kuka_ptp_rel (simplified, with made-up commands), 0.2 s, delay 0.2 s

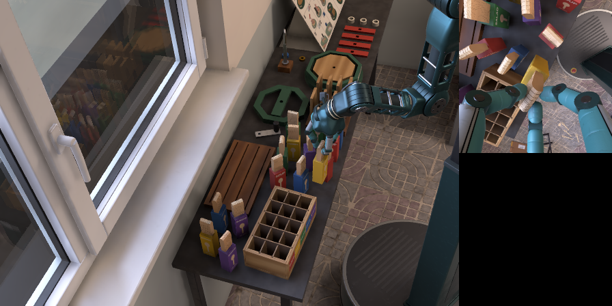R joints -75 -4 126 -33 -89 -138, 230 279 230, 8 5 -100, -91 -40 -10, 16, tips 0 -20 153, 12 7 150, -12 7 151. Torso joints 834. Base. Camera -586 1179 1527, 56 -39 -73, -64 -76 -9

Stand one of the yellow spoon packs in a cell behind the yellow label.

PTP_REL {A1 -4.94, A2 7.20, A3 -8.83, A4 -2.29, A5 -1.04, A6 3.80}
GRIP(1.2)
SET_middle({middle_x -0.5, middle_y -1.0, middle_z -0.1})
